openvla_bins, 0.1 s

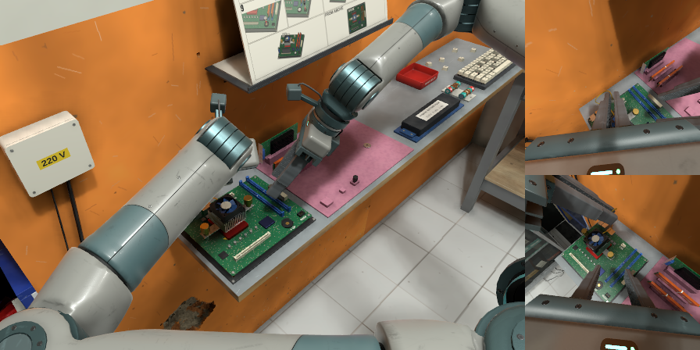R 30 15 867, -50 65 57, 18 -57 80, 56. L -95 -12 844, -14 10 98, 97 -17 16, 8. Base. Camera 1533, -2 -75 -66

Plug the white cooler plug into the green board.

136 124 135 128 114 123 113 132 129 138 128 117 118 0 128 128 128
